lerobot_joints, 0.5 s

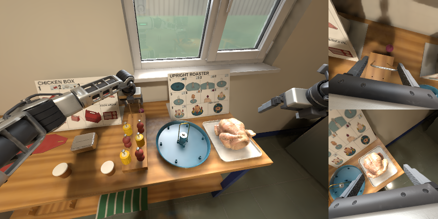R joints 45 73 -32 117 -115 87 42, 465 -371 283, 49 -7 -87, -14 -99 0, 110. L joints 70 31 -72 64 -125 74 48, 634 246 140, 37 10 -93, 26 -97 0, 82. Torso joints 475. Base. Head 6 41. Camera 124 9 556, 75 8 -66, 11 -99 0
{"right_j1.pos": 45.5, "right_j2.pos": 73.1, "right_j3.pos": -31.7, "right_j4.pos": 116.7, "right_j5.pos": -114.7, "right_j6.pos": 86.5, "right_j7.pos": 41.8, "right_grip.pos": 100, "left_j1.pos": 70.0, "left_j2.pos": 30.8, "left_j3.pos": -72.0, "left_j4.pos": 64.4, "left_j5.pos": -125.0, "left_j6.pos": 74.0, "left_j7.pos": 48.3, "left_grip.pos": 75, "t1.pos": 475.2, "forward.pos": 0.0, "left.pos": 0.0, "turn_left.pos": 0.0, "pan.pos": 6.2, "tilt.pos": 41.1}

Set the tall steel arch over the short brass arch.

{"right_j1.pos": 45.4, "right_j2.pos": 73.2, "right_j3.pos": -31.7, "right_j4.pos": 116.8, "right_j5.pos": -114.7, "right_j6.pos": 86.5, "right_j7.pos": 41.8, "right_grip.pos": 100, "left_j1.pos": 71.6, "left_j2.pos": 31.4, "left_j3.pos": -71.4, "left_j4.pos": 65.9, "left_j5.pos": -124.2, "left_j6.pos": 76.2, "left_j7.pos": 48.3, "left_grip.pos": 47, "t1.pos": 475.3, "forward.pos": 0.0, "left.pos": 0.0, "turn_left.pos": 0.0, "pan.pos": 6.2, "tilt.pos": 41.1}
